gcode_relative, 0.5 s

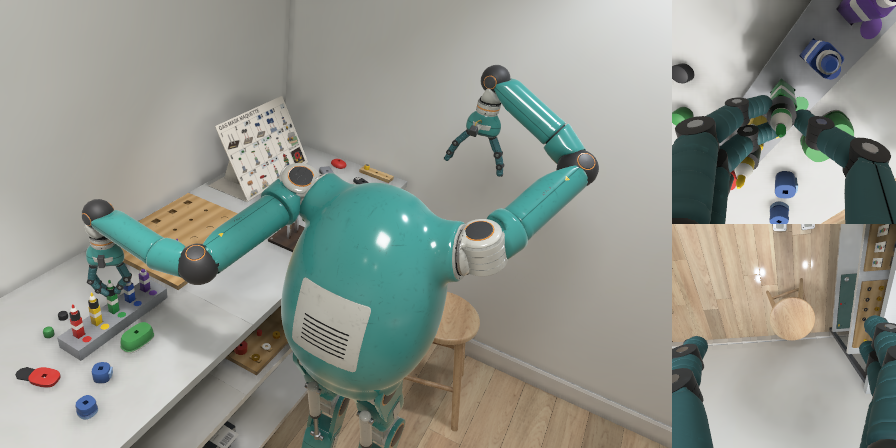R 361 -90 1233, 0 0 -100, 0 100 0, 126, tips 0 -75 146, 12 74 147, -12 74 147. L -335 590 892, 0 -1 -100, 60 -80 1, 13, tips 0 16 145, 12 -18 147, -12 -10 145. Base. Camera -1047 -433 1896, 74 39 -55, 52 -85 9

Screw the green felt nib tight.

T2 G91 G1 X-0.6 Y0.3 Z0.5 A0.0 B0.1 C-4.3 S0.4
T2 M100 (thumb) 0.0 7.5 3.0
T2 M100 (index) 0.0 -8.4 3.7
T2 M100 (middle) 0.0 -1.2 0.5
